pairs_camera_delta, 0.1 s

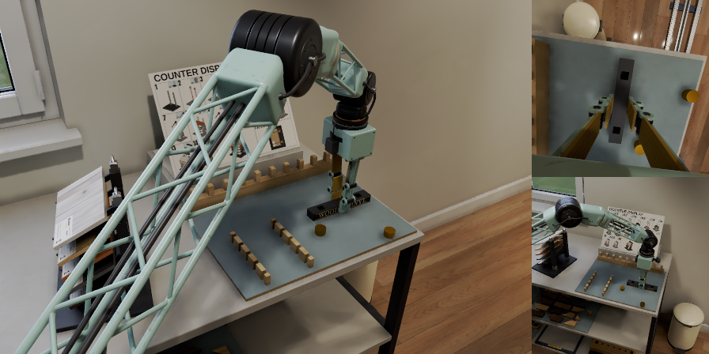R 208 66 1374, -2 85 52, 50 46 -73, 31. Base. Camera 809, 2 -85 -53

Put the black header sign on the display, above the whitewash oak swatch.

position x=-1 y=-7 z=-5 rotation rx=+0.4 ry=+0.3 rz=+0.5 grip=-13 | base forward=+0 left=+0 turn_left=+0.0
